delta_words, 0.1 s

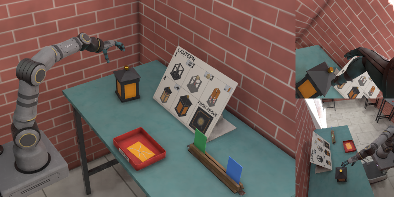R -161 843 1577, 32 91 25, 72 -41 56, 79, tips 13 -6 104, 18 85 105, 3 87 106. Base. Camera 1101, 0 57 82, 100 0 0

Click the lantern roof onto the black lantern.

R left 5 up 3 near 3 tipaway 0 open 1t500496499i500504499m501502500 B500500500
